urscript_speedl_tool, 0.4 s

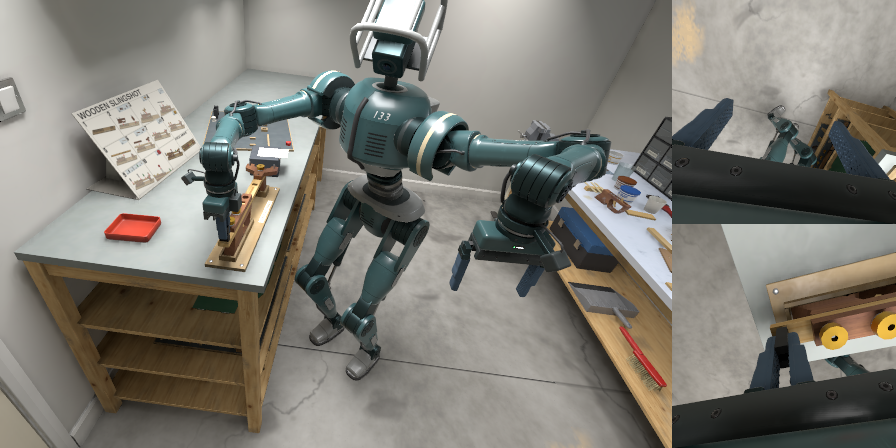R -225 573 720, -1 100 0, 8 0 100, 11. L 313 422 441, 1 100 0, -100 1 3, 110. Base. Camera 690, 6 58 81, 99 -10 0

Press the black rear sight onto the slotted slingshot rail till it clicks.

speedl(in_tool([0.000, 0.001, 0.000, 0.00, 0.01, 0.00]), a=5) # right
rq_move(203) # right
speedl(in_tool([0.000, 0.000, 0.000, 0.00, 0.00, 0.00]), a=5) # left
rq_move(0) # left
set_base([0.000, 0.000, 0.000])
